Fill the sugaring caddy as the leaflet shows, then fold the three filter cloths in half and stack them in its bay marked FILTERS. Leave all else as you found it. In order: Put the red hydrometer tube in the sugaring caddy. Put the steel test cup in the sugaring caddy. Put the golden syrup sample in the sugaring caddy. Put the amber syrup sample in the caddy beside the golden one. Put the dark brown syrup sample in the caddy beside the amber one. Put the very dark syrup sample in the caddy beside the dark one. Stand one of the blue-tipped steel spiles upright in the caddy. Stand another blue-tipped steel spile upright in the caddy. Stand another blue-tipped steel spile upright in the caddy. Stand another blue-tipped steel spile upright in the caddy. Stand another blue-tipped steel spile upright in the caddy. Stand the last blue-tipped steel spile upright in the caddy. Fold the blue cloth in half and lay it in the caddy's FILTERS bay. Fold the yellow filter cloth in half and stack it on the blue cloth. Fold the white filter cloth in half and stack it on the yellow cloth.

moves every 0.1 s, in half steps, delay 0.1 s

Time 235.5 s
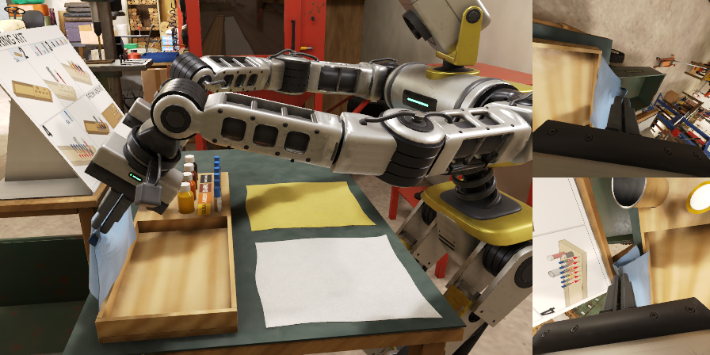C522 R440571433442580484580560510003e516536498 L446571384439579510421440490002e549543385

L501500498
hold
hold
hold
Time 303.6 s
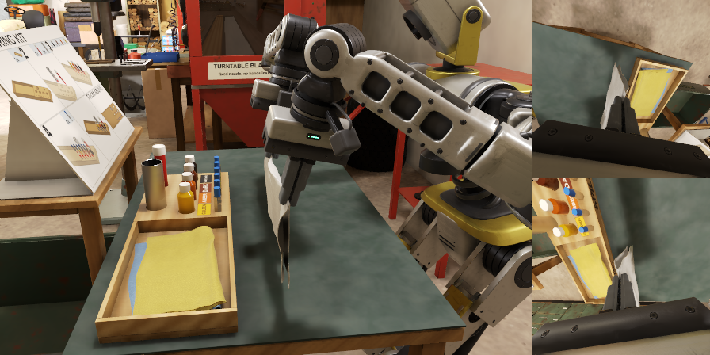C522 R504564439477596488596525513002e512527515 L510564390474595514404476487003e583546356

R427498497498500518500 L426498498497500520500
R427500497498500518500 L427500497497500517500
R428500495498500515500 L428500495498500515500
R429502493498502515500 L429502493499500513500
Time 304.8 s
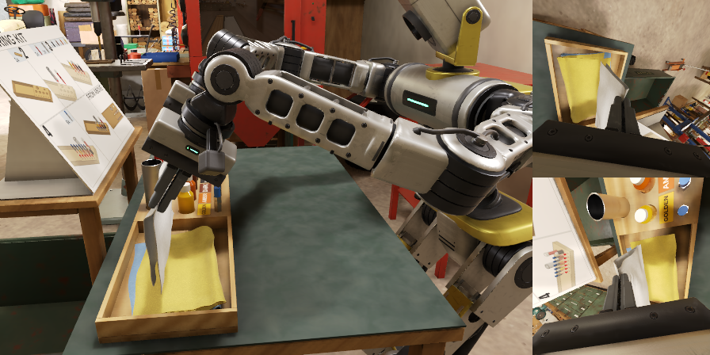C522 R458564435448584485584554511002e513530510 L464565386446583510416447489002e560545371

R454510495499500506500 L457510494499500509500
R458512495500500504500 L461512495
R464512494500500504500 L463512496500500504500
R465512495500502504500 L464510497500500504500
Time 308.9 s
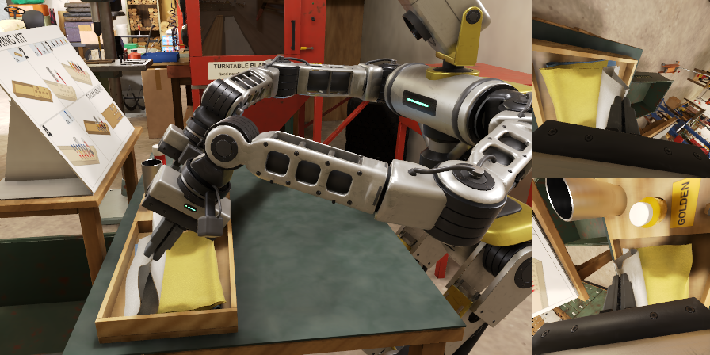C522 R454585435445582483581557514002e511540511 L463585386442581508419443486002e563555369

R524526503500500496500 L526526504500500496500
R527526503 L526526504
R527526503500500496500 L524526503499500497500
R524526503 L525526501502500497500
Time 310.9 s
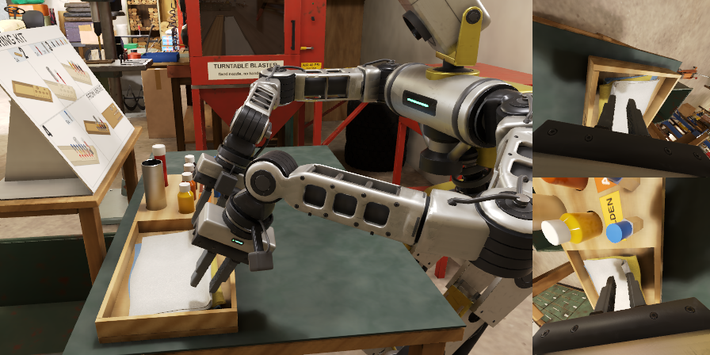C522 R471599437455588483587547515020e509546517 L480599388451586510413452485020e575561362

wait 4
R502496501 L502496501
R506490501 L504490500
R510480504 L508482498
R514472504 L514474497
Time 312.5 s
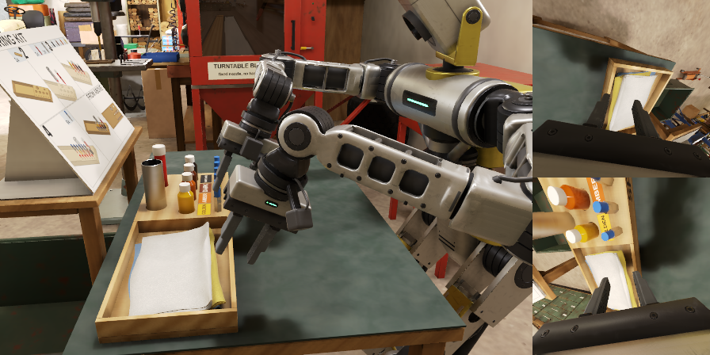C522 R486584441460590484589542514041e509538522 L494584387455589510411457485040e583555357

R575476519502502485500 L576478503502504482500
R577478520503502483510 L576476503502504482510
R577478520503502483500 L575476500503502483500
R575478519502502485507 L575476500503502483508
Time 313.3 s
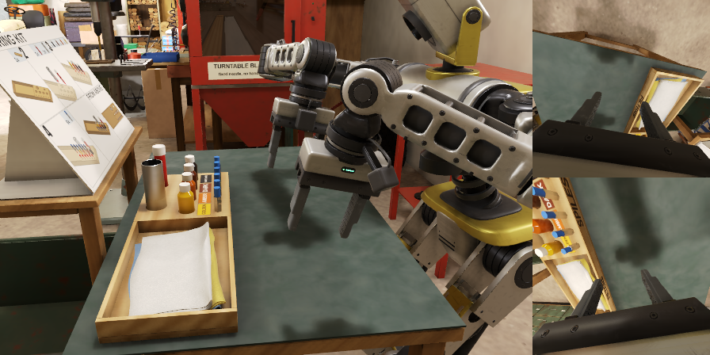C522 R516575449479597488597523513068e509533525 L524575388476596514403478487068e597550352

R512496503 L511496502
R503500499501500498503 L503500499499500497503
hold
L500500500500500500500
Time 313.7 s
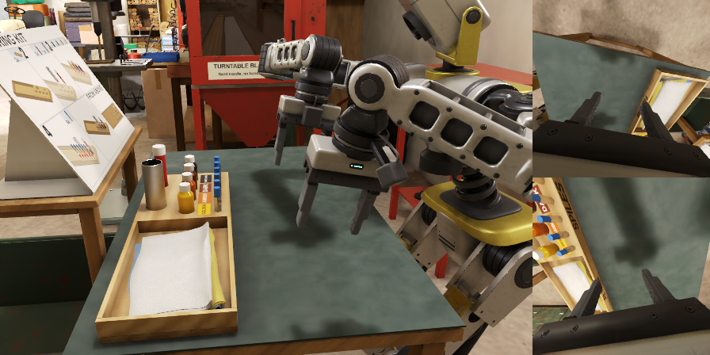C522 R519574450481597489597521512071e509532524 L526574388478597515403480488071e598549351

R500500500
hold
hold
hold
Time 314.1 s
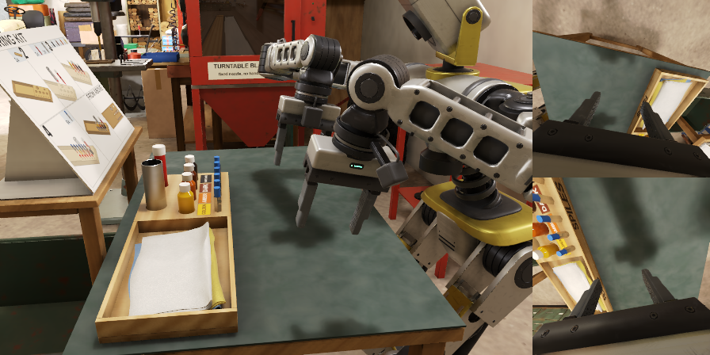C522 R519574450481598489597520512071e509532524 L526574388478596515403480488071e598549351

hold
hold
hold
hold
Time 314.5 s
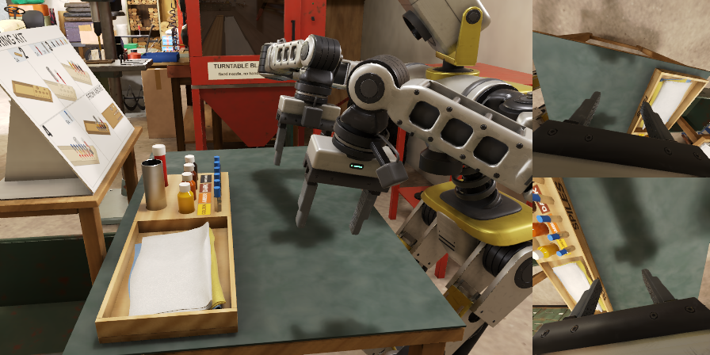C522 R518574450481598489597521512071e509532524 L526574388478596515403480488071e598549351

hold
hold
hold
hold
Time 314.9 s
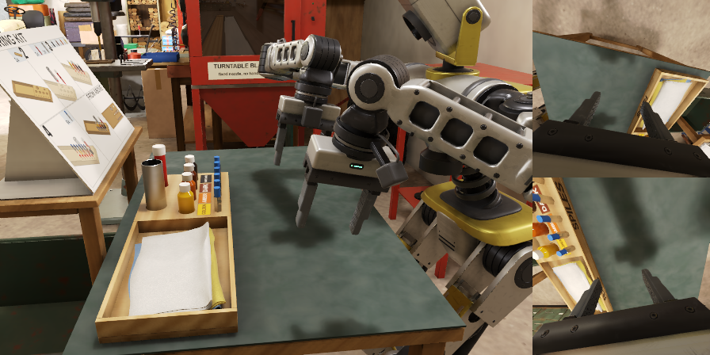C522 R518574450481598489597521512071e509532524 L526574388478596515403480488071e598549351

done
